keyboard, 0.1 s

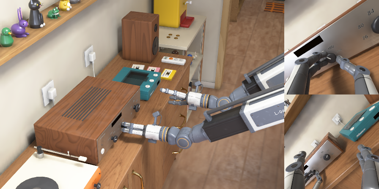R 108 874 1486, -93 5 37, 30 70 64, 126, tips 0 -76 146, 12 74 146, -12 74 147. L -65 930 1332, -93 5 37, 33 57 75, 19, tips 0 19 145, 12 -18 146, -12 -16 145. Camera 1718, 0 50 86, 100 0 0

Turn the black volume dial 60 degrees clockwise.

L> d4 s2 x1 thumb 0 5 2 index 0 -4 1 middle 0 -3 1
